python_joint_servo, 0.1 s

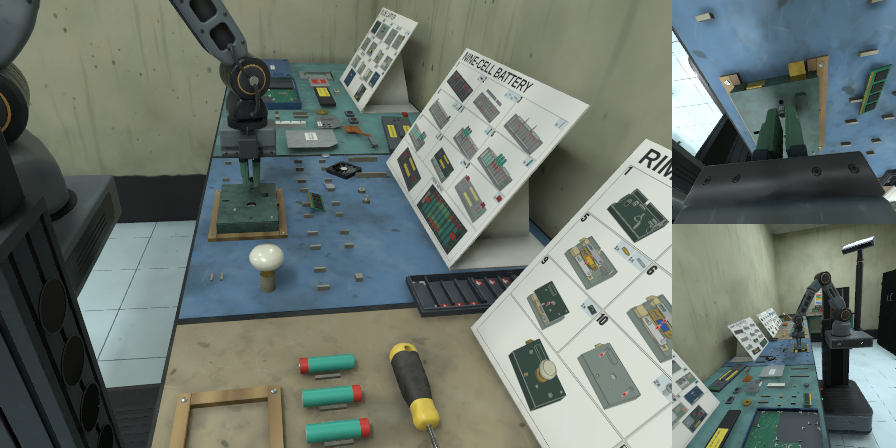R joints 69 24 125 1 31 -70, 190 -343 859, 1 0 -100, 0 -100 0, 8. Torso joints 479. Base. Camera -597 -371 1225, 85 -15 -51, -15 -99 4
arm.servo_j([1.212, 0.415, 2.176, 0.014, 0.546, -1.223])
arm.gripper.move(0.008)
torso.move(0.479)
base.move(0.000, 0.000, 0.000)

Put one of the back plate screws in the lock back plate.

arm.servo_j([1.213, 0.418, 2.178, 0.014, 0.541, -1.224])
arm.gripper.move(0.000)
